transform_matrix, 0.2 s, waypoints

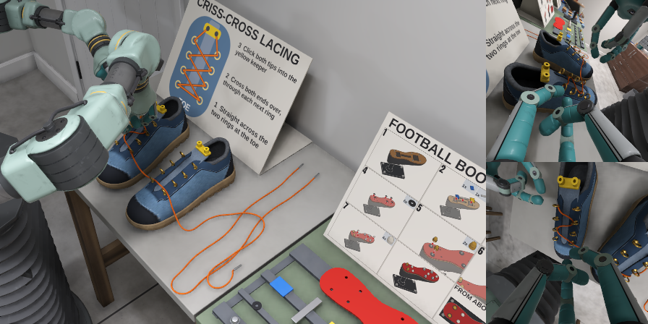R 479 59 166, -11 33 -94, 28 -90 -34, 18, tips 0 24 114, 11 6 146, -12 7 147. L 490 188 127, 29 -88 -37, -41 -47 78, 21, tips 0 -28 100, 12 -7 146, -12 -7 146. Base. Camera 460 -954 1000, 18 69 -70, 97 -26 0
right matrix: 0.953 0.283 -0.105 0.479 0.302 -0.896 0.327 0.059 -0.002 -0.344 -0.939 0.166; gripper: 0.018; thumb: 0.000 0.024 0.114; index: 0.011 0.006 0.146; middle: -0.012 0.007 0.147
left matrix: 0.863 -0.414 0.289 0.490 0.071 -0.467 -0.881 0.188 0.499 0.782 -0.374 0.127; gripper: 0.021; thumb: 0.000 -0.028 0.100; index: 0.012 -0.007 0.146; middle: -0.012 -0.007 0.146
base: 0.000 0.000 0.000

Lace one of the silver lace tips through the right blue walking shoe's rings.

right matrix: 0.955 0.278 -0.103 0.478 0.296 -0.897 0.329 0.059 -0.001 -0.345 -0.939 0.167; index: 0.011 0.007 0.146; middle: -0.012 0.007 0.146
left matrix: 0.864 -0.411 0.290 0.490 0.075 -0.466 -0.882 0.188 0.497 0.784 -0.372 0.122; gripper: 0.020; thumb: 0.000 -0.028 0.102; middle: -0.011 -0.006 0.147
base: 0.000 0.001 0.000
